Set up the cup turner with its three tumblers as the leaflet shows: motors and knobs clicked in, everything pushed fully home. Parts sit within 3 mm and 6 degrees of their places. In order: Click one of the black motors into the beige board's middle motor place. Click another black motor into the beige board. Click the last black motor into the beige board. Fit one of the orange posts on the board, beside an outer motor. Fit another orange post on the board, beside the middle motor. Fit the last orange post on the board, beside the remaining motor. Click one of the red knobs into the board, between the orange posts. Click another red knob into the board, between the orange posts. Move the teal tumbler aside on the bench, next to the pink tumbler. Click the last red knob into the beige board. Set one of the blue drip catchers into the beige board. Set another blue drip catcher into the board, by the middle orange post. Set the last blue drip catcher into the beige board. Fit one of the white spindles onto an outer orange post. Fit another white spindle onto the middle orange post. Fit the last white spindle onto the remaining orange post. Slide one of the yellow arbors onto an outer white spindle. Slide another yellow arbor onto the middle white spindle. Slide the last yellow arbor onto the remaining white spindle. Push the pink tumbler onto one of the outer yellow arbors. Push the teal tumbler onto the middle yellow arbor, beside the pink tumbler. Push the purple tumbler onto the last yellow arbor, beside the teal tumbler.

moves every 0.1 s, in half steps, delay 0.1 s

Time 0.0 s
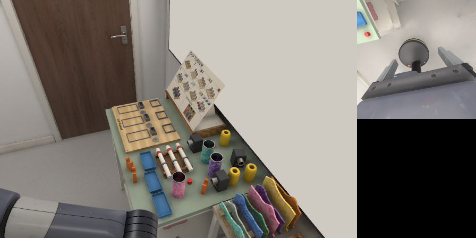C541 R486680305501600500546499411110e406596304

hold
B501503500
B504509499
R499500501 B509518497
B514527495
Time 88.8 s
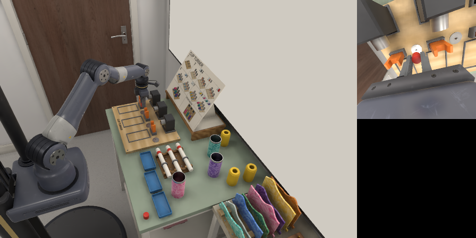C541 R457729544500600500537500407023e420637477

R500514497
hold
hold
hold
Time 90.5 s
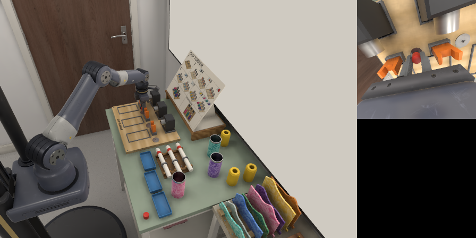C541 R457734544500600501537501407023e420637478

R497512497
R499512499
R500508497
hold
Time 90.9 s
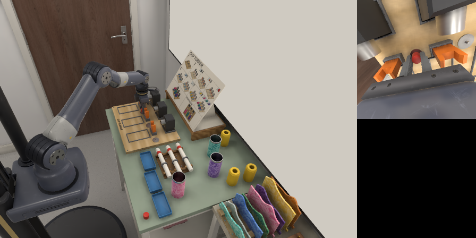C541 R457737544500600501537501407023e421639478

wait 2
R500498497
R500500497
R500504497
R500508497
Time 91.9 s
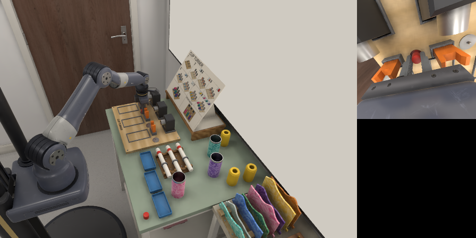C541 R457738544500600501537501407023e421639479

hold
hold
R500508497
R498492496
R497490497
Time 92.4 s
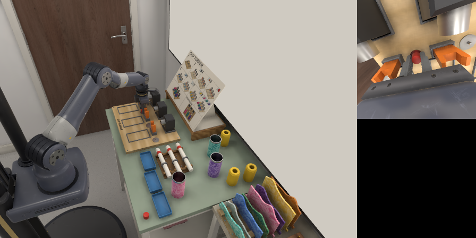C541 R457738544500600501537501407023e421639478

hold
hold
R498490496500500500525
hold
hold
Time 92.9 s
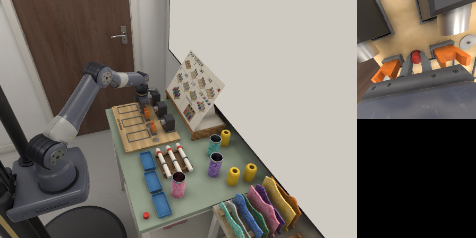C541 R457737544500600501537501407029e420638478

R499498499
hold
hold
R500492497
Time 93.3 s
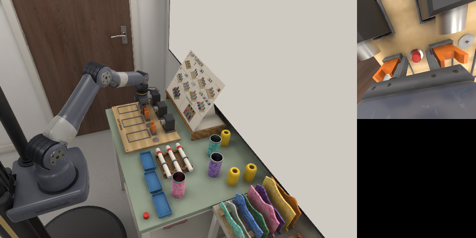C541 R456737544500600501537501407048e420638478

R500480497
R499458499
R499434499
R500422489
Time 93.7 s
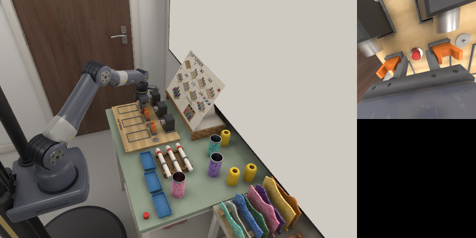C541 R456730544500600501537501407048e419635476

R502422477
R505442456
R509470432
R509490410
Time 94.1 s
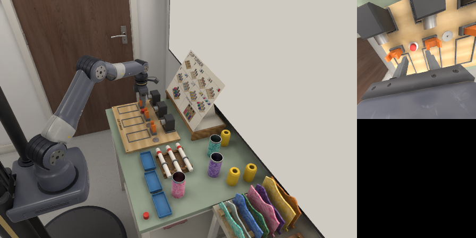C541 R457716537500600501537501407048e417624468

R512502399
R513508392
R513510389
R513508389
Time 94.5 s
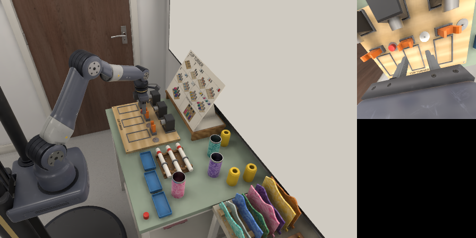C541 R460718515500600501537501407048e417614455

R514508390
R513510392
R512510393
R513510392
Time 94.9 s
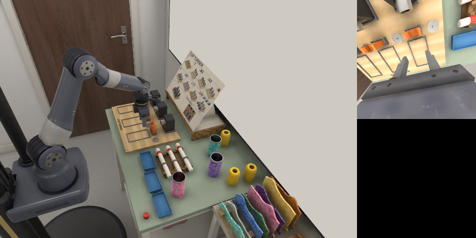C541 R463720492500600501537501407048e417607443

R514510390
R513510392
R513510392
R514510393
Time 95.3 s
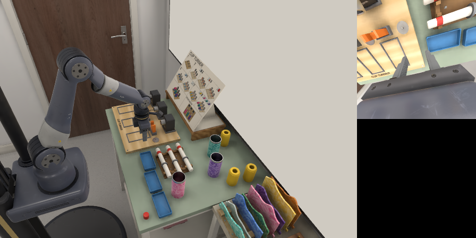C541 R466723468500600501537501407048e418604433

R514510393
R514510393
R513512392
R513512395
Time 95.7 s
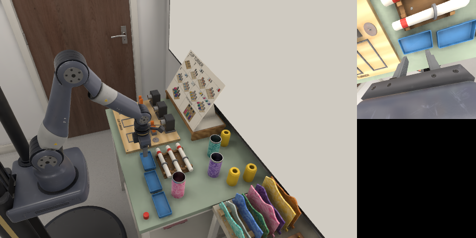C541 R469725445500600501537501407048e419602423

R514510393
R516510392
R514512393
R514512393
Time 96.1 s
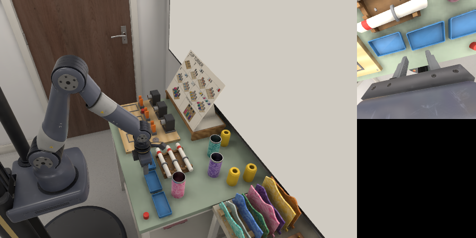C541 R472728421500600501537501407048e422603413

R514512393
R514512390500500500500
R516512392
R515510399
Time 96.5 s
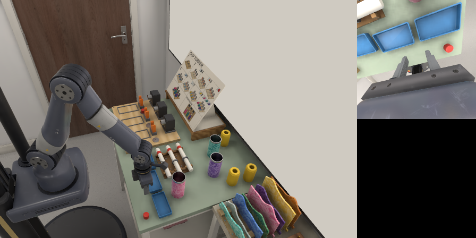C541 R475731398500600502537501407048e426605402

R514510412
R510512430
R508514456
R503516476
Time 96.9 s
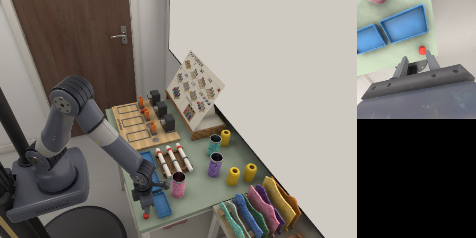C541 R478733380500600501537501407048e429608394

R501516490
R500512497
R500506500
hold
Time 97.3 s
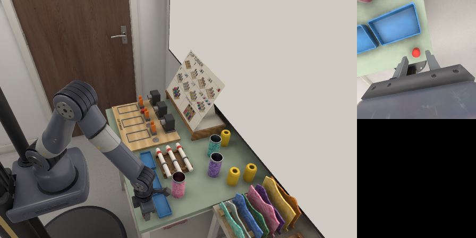C541 R478736378500600501537501407048e431610393

hold
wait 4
R500500503
hold
R499500501
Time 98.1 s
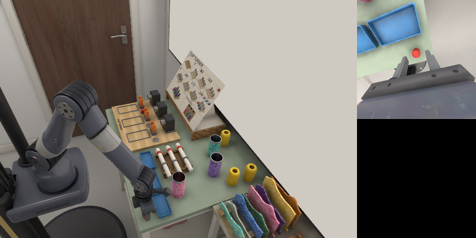C541 R478737378500600501537501407048e431610393

hold
hold
R500514500
R500528500
R500532500499500499500
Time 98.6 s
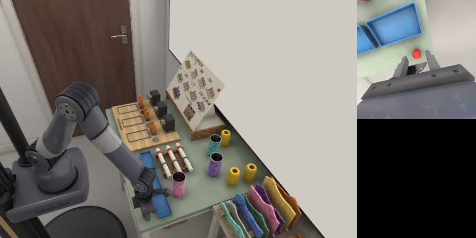C541 R478740378500600501537501407048e434612392

R500528500
R500516500
hold
R500500500
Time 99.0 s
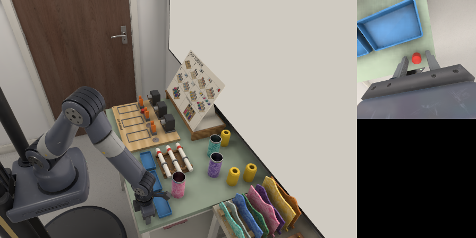C541 R479744378501600500537500407048e436614392

hold
R500500500500502500460
R499498501500502500460
R499498501500500500460
R499500499500498500465
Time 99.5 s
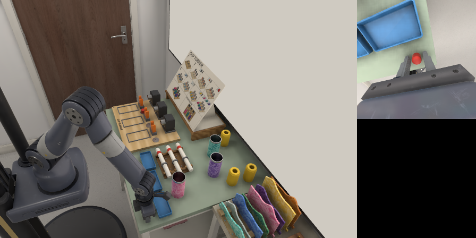C541 R479744379501600500537500407026e436614392

R499500499
hold
R499498501
R499490501
R499480501
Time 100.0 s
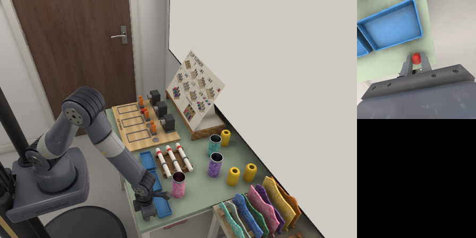C541 R479744379501600500537500407023e436613392

R499472510
R498470523
R496470545
R495470567
